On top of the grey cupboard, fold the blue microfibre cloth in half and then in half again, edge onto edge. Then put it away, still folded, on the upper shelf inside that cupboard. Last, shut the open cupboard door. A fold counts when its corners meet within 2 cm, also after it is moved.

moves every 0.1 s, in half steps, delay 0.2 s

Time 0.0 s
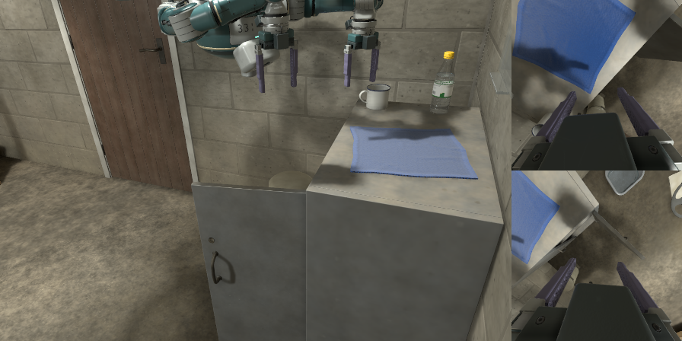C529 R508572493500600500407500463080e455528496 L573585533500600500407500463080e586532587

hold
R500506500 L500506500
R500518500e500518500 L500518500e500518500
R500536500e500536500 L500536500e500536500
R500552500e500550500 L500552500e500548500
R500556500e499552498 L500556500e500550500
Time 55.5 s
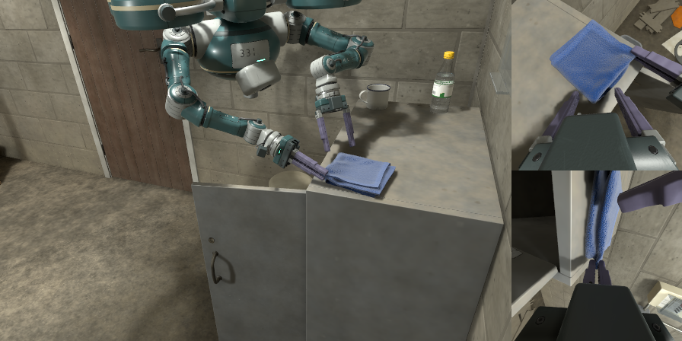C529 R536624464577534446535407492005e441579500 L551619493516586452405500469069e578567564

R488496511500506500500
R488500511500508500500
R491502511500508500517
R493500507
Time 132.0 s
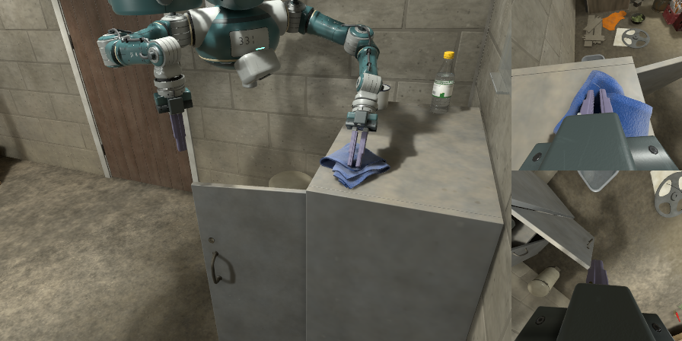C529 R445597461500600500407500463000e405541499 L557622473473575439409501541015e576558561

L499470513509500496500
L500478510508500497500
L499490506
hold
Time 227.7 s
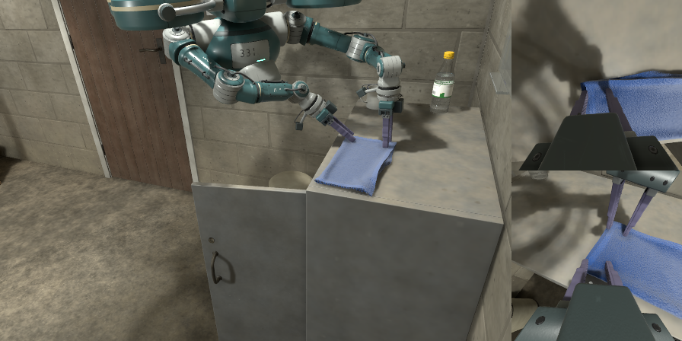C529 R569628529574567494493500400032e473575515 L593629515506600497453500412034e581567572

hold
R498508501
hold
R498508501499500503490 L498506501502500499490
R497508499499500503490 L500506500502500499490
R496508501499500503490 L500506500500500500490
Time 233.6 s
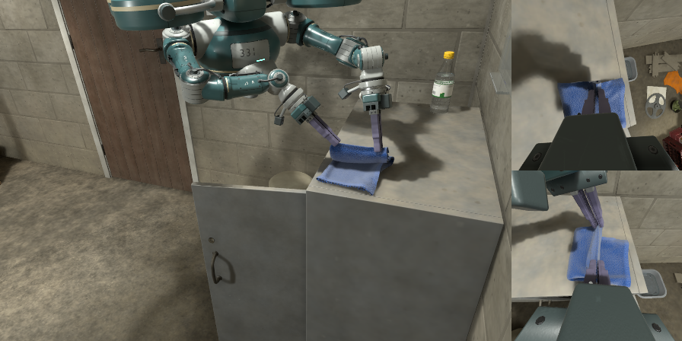C529 R548611485566566466452503413003e453568498 L572612472507593463450472418006e569565549

R485536471501514502500e498512504 L486534469493506500500
R484542467501514502500 L482542464492506498500
R484542467500514500500 L482540464490506500500
R489536474500512500500 L485530471
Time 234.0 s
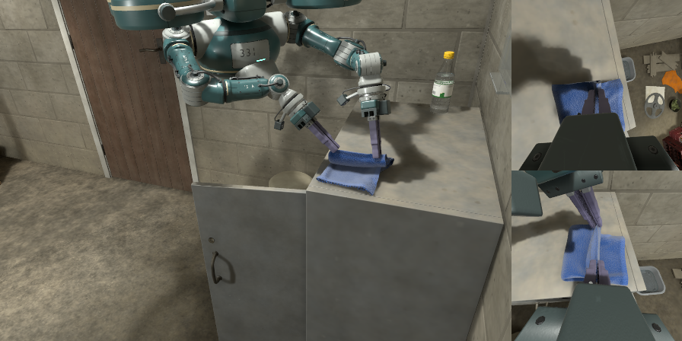C529 R546616481564567463447503415003e453570499 L571616468506592461448470420006e566566547

R491524484500510500512 L490520482496502501509
R496512491 L495510489
hold
R500502500
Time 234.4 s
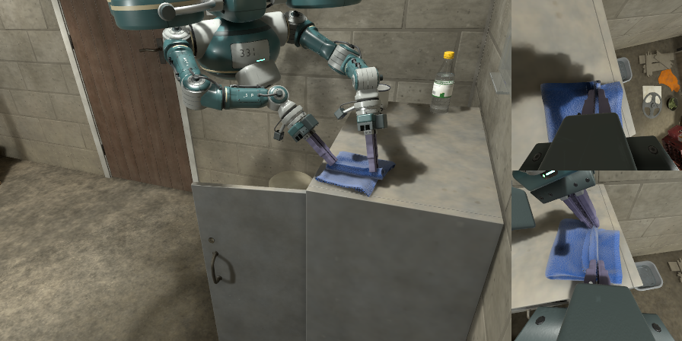C529 R544622476561567458440504420003e453573500 L568623463505590457446466423006e562569544

hold
hold
R500500500500500500535 L500500500500500500535
R498500497 L498492497497500499500
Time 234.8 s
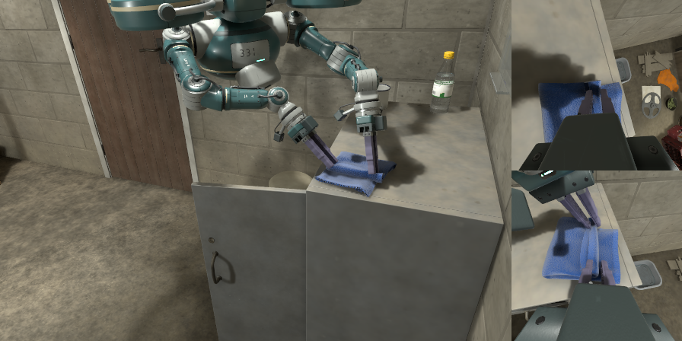C529 R544623475560567457440504420015e453573500 L567623462505590456445466423015e561569544

R494500492 L494486492
R491500487 L494488487494500499500
R489500481 L487494482493500500500
R483498473 L482498474490500500500
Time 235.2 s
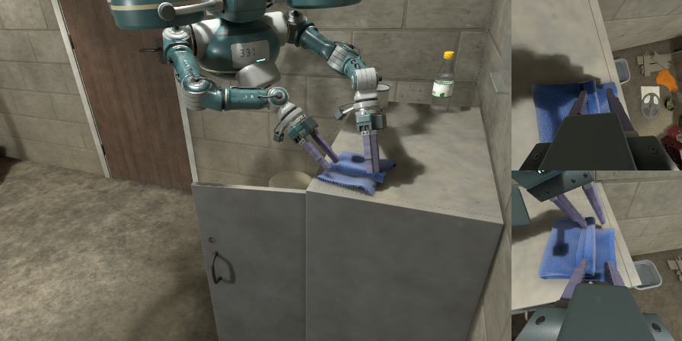C529 R543623475560567457440504420042e452573500 L567622461505589455445465424042e561569544

R478494464 L476494465487500499500
R474478467 L477478467487502499500
R476460473 L484462480491502497500
R464446479 L488456501495508493503e520484508
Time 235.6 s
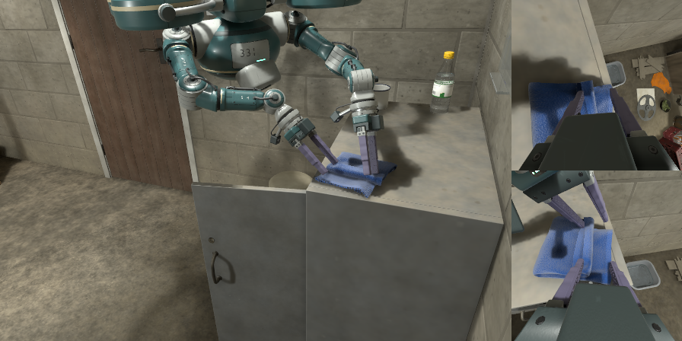C529 R540622470560567457440504420050e449572499 L564621457506586450445461426050e559569542

R443446481501500502500 L492462523500514490505
R419456481502502503500e423464480 L494476543504522485500
R403468479506504505492e415462486 L492490555506528481509
R394482484514510510500 L490500560507530478500
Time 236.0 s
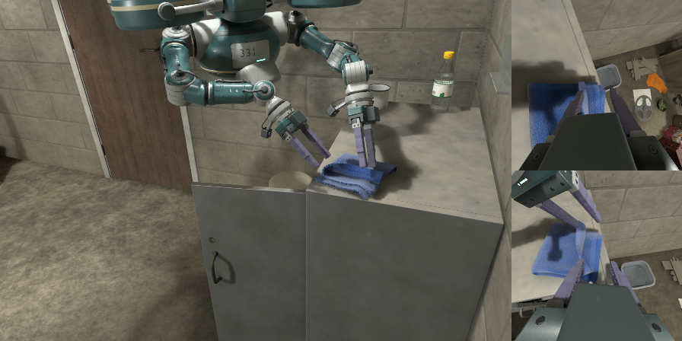C529 R533613465560567457439504420050e442567495 L561613456507584446440460430050e562567543

R392492492521516517486 L489502561507530478503
R395498495524518520500 L490502563507530478500
R396500497525518522493 L492500562508530480503
R391500497528520522500 L492500562508530480500
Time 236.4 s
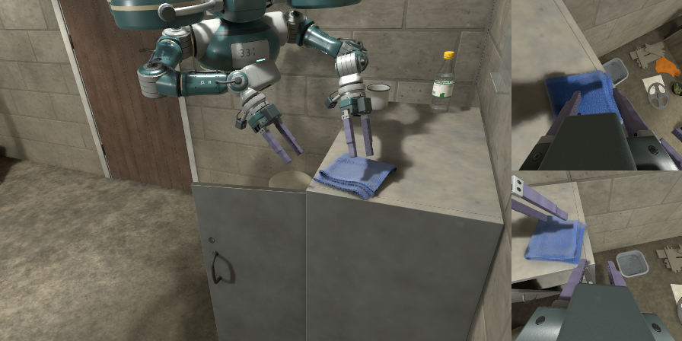C529 R514609462554574459435506425036e426560493 L559612467508585448423472442062e569568551

R392500499528520522493 L490500560508530480503
R392498499528520522500 L490500560507530478500
R395498500528520522493e465474509 L489502558508530480500
R392498499526520523500e468472510 L482516551506524484500
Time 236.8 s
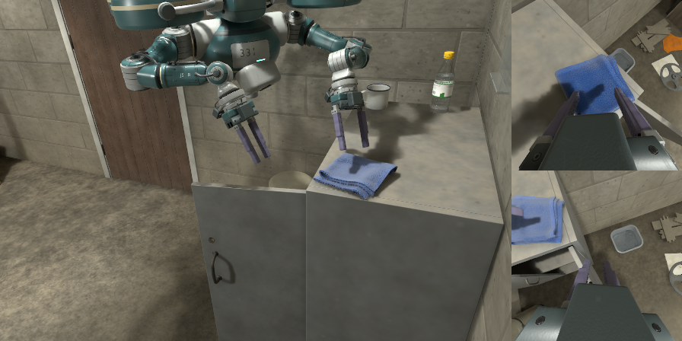C529 R493608461538587467425508435022e417555495 L558612479510586450410486458068e575567559

R392498499526520523494e469480512 L475530544504518488500
R392496499526520523500e474486511 L473538531503510493500
R393496501528520522500 L476536519502506496503
R396496501526520521500 L486522507
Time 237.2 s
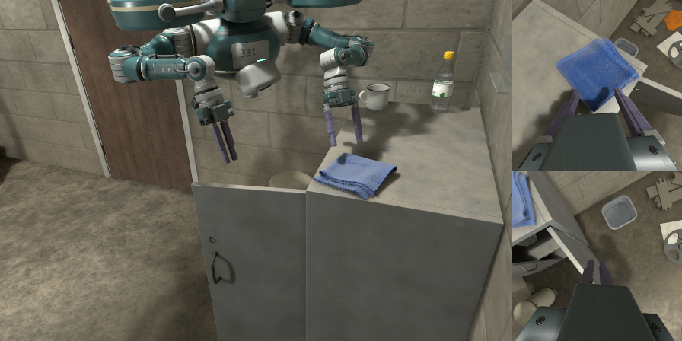C529 R473608461521596479416507446009e410551497 L554614489512586451404498473068e578568564

R401496501524518520491 L494508502500500500500
R421496501520514518500
R445496501514510513500
R471498500507506507500 L500500500
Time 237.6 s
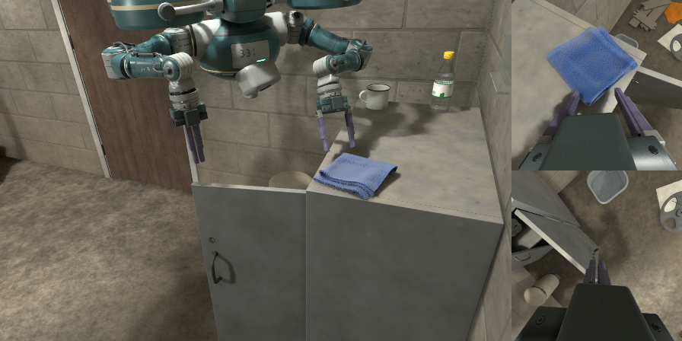C529 R453607461506600494409503459000e405549499 L551619491512586451403500475071e577570565

hold
hold
hold
R513500501499504496510 L514504488500500500484
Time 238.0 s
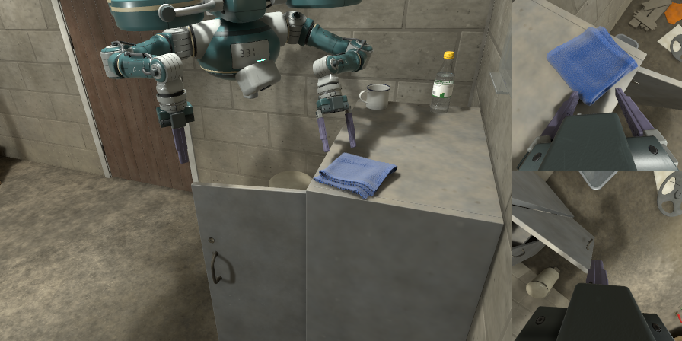C529 R445606461500600501407500463000e405549499 L551619491512586451403500475071e577570565

R528502502499508491508 L528506478500500500469
R551502504499514484500 L537506472
R571504504498518477512 L535506473
R581504505498522472500 L522504482500502500500
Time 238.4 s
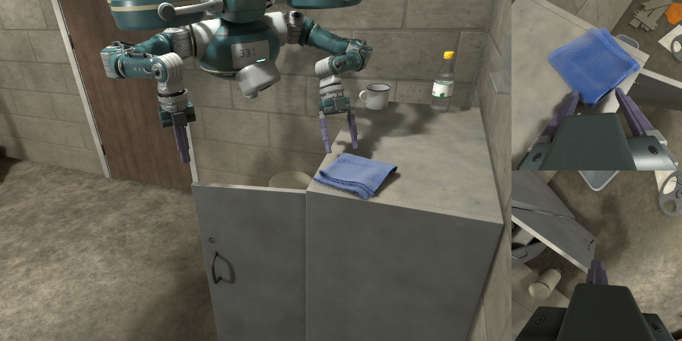C529 R447606462502600501406502465000e405549499 L554620489512586451403500475069e577570565

R586504504498524470507
R587502506498524470500e508508497 L502500499
R587502506498524470516e509508496
R587500506497524471500e508510497
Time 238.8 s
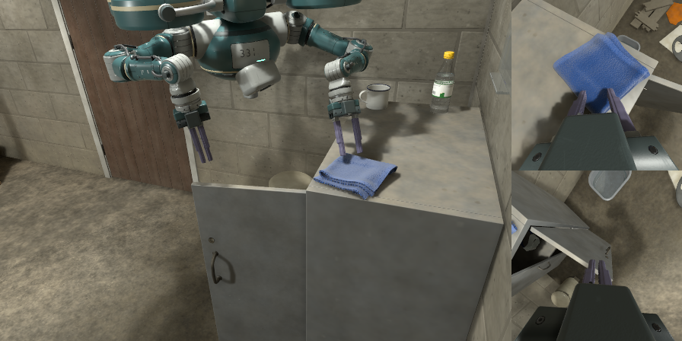C529 R462607462519598498404518478006e407551498 L558620486512587451403500476040e577570564

R584502505497524471505e508514497
R584500505498524470500
R584502505498524470503 L500498500
R584504505497524471500
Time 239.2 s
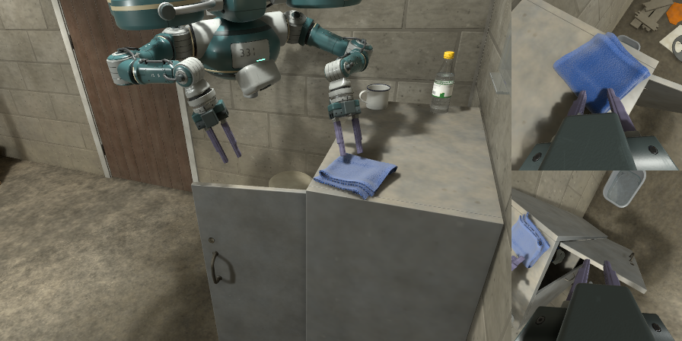C529 R478607464537593492407536493027e409553497 L558621486512587451403500476040e577570564

R581506507498522472500
R574512509497520475500
R570518513498518477500
R566522515498516477500
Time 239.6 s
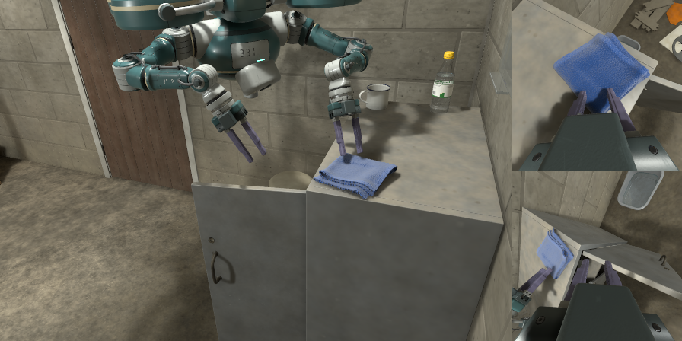C529 R495608465552584484416553507030e412557496 L558620486512587451403500476040e577569564

R566524515500516478503
R566522515498518480500
R569522515498518480500
R569522515497518478500e541544506
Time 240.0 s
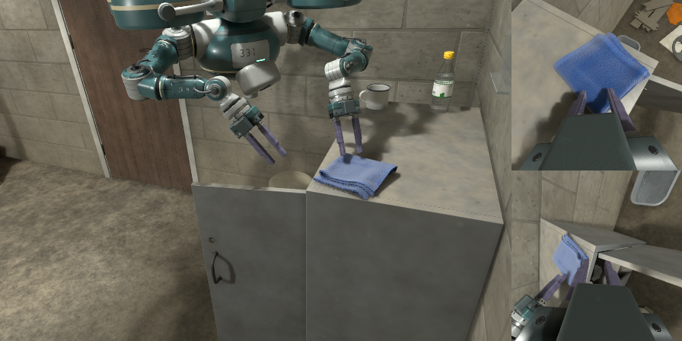C529 R508612467562575477426565515030e417563496 L558620486512587451403500476040e577569564

R565524513498518480500
R563522514498516480500
R560520512498516480500
R548516510499512484500
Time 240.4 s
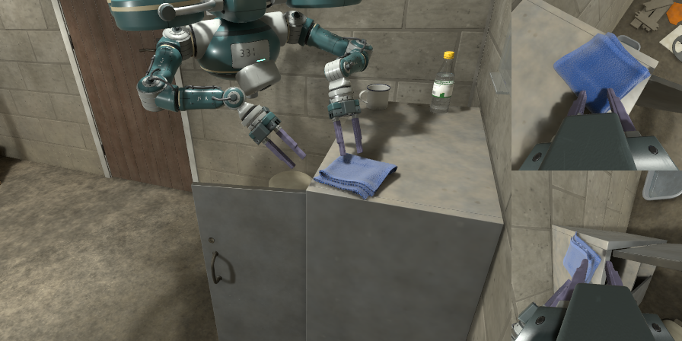C529 R521617471568566468438575523033e425572497 L558620486512587451403500476040e577570564

R533512506499510488500
R517506503
hold
hold
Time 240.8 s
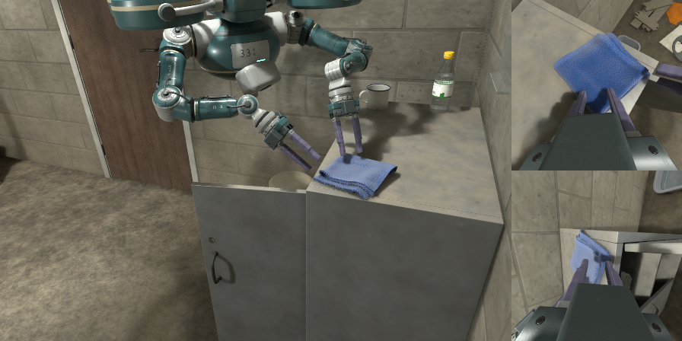C529 R531620473572558462448581527033e433581501 L558620486512587451403500476040e577570564

hold
hold
hold
R499500498
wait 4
L500506500
L500510500
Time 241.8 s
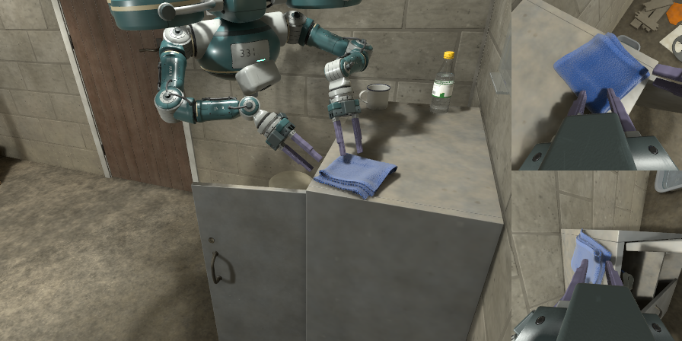C529 R531620473572558461449582528033e433582501 L558620486512587451403500476040e577570564

L498514501502500499500
L498512501
L498512501
L500512500
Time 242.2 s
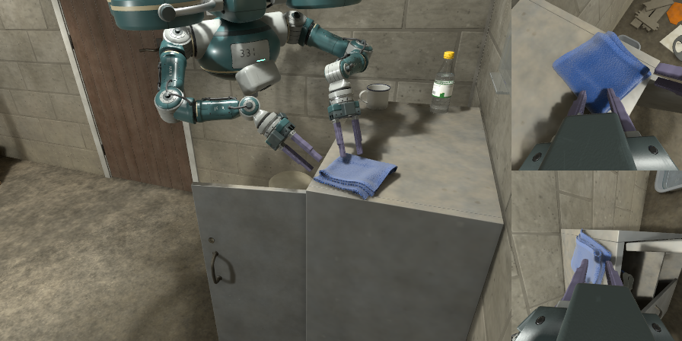C529 R531620473572558461449582528033e433582501 L558622486512587451403500476040e577570564

L500514500
L499514498
L500512500
L500510500
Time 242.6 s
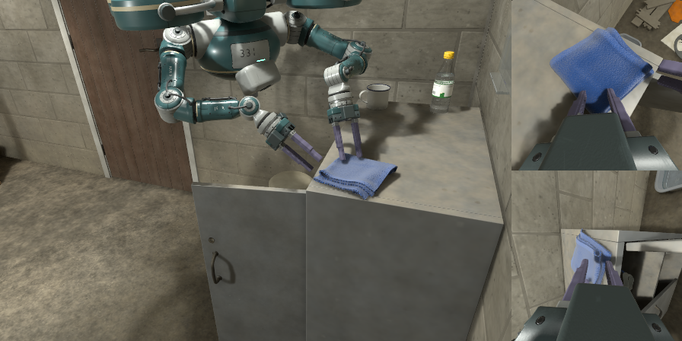C529 R531620473572558461449582528033e433582501 L558624486512587452403500476040e576571564

hold
L500506500
L500506500
L500508500
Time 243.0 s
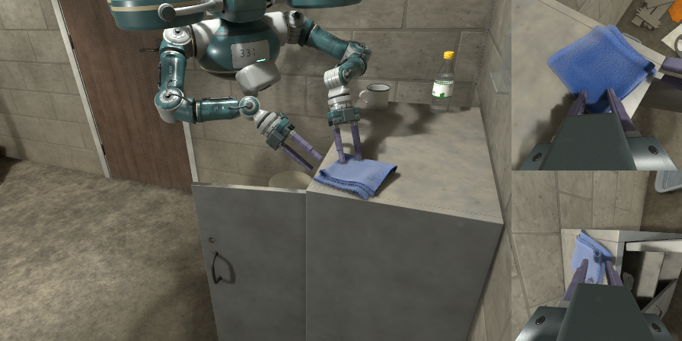C529 R531620473572558461449582528033e433582501 L558626486512587452403500476040e576572564

L500498500
hold
hold
hold
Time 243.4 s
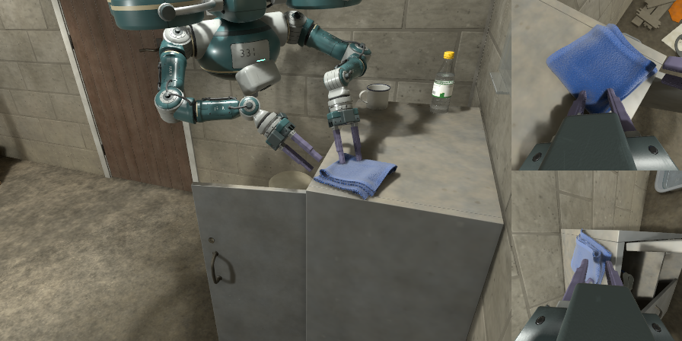C529 R531620473572558461449582528033e433582501 L558627486512587452403500476040e576572564

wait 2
R508504497
R514508493
R520512491499500498500
R520512491
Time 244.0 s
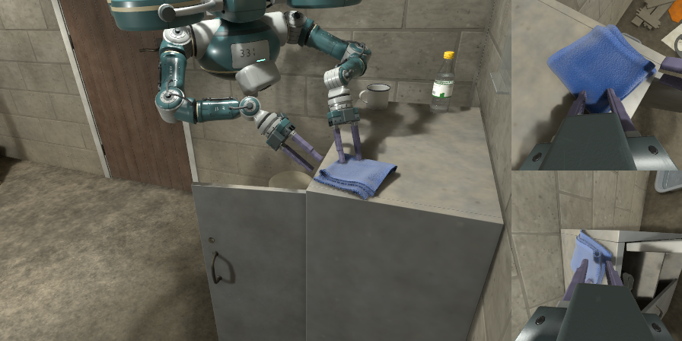C529 R532621472572558461449582528033e434582502 L558626486512587452403500476040e576572564

R522508490497500495500
R524502489495500489500
R521496488490500482500
R516494491488500479500
